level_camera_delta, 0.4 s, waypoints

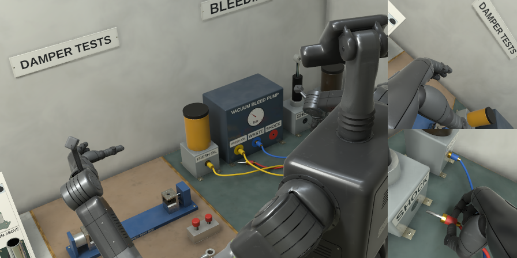R 373 1086 1595, -21 96 21, 85 7 51, 2, tips 17 35 106, 18 59 109, 7 45 62, -10 43 56, -22 42 51. L -298 737 1074, 49 17 86, 87 -21 -45, 96, tips 15 12 123, 21 -106 124, 4 -106 125, -13 -107 122, -28 -104 102. Base. Camera 1124, -5 54 84, 100 8 0

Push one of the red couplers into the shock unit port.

R500500500500500500498t503521486i505477484m500499501r500500500l500500500 L500500500500500500500
